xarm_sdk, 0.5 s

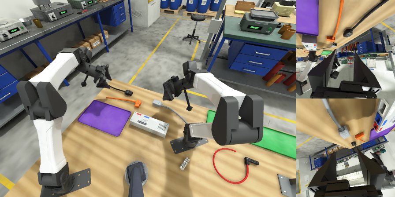R 310 -269 103, 52 52 -68, -56 81 18, 62. L 491 38 134, -9 -73 -67, 93 -31 21, 56. Camera -87 -23 640, 60 -19 -77, -31 -95 0
right.set_servo_cartesian([309.7, -268.5, 103.3, 165.1, 45.5, -155.9])
right.set_gripper_position(703)
left.set_servo_cartesian([490.5, 38.4, 134.3, 162.7, 45.0, 58.9])
left.set_gripper_position(635)

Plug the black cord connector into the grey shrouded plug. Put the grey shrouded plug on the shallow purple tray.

right.set_servo_cartesian([314.2, -250.5, 72.3, 176.0, 43.9, -140.4])
left.set_servo_cartesian([487.3, -22.8, 53.7, 159.3, 44.4, 38.2])
